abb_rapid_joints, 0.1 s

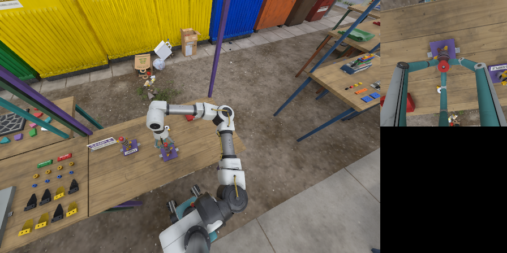R joints 105 34 -83 100 -80 101 -157, 488 -60 169, 0 0 -100, 72 69 0, 28, tips 0 -21 199, 18 9 200, -17 10 200. Torso joints 283. Camera 118 -40 952, 45 -25 -86, -49 -87 0
MoveAbsJ [104.7,34.1,-82.9,99.6,-80.2,100.8,-156.9], vmax, fine, tool0;
g_MoveTo 27.6;
Set_thumb [0.0,-20.7,199.0];
Set_index [17.5,9.2,200.1];
Set_middle [-17.3,10.2,199.9];
Set_torso [283.0];

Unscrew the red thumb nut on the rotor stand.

MoveAbsJ [105.3,34.2,-83.6,99.5,-79.8,100.2,-137.7], vmax, fine, tool0;
g_MoveTo 31.2;
Set_thumb [0.0,-22.2,199.1];
Set_index [19.1,10.0,199.4];
Set_middle [-19.3,11.2,199.9];
